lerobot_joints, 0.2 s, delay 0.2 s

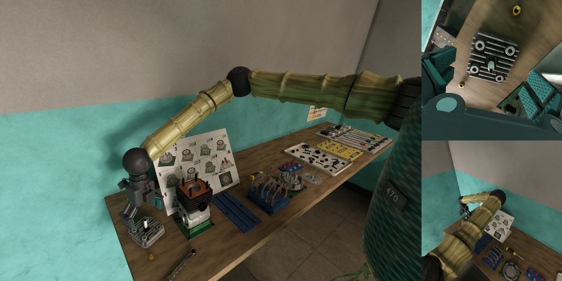R joints 91 31 62 88 92 63 -104, 799 -126 83, 0 0 -100, -34 -94 0, 112. Torso joints 814. Base. Camera 453 347 642, 21 -89 -41, -97 -24 4
{"j1.pos": 91.1, "j2.pos": 31.0, "j3.pos": 62.1, "j4.pos": 88.2, "j5.pos": 91.9, "j6.pos": 62.5, "j7.pos": -103.7, "grip.pos": 100, "t1.pos": 813.8, "forward.pos": 0.0, "left.pos": 0.0, "turn_left.pos": 0.0}

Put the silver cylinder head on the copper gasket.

{"j1.pos": 88.4, "j2.pos": 29.8, "j3.pos": 61.0, "j4.pos": 86.3, "j5.pos": 90.4, "j6.pos": 60.0, "j7.pos": -103.5, "grip.pos": 100, "t1.pos": 813.7, "forward.pos": -0.1, "left.pos": 0.0, "turn_left.pos": 0.0}
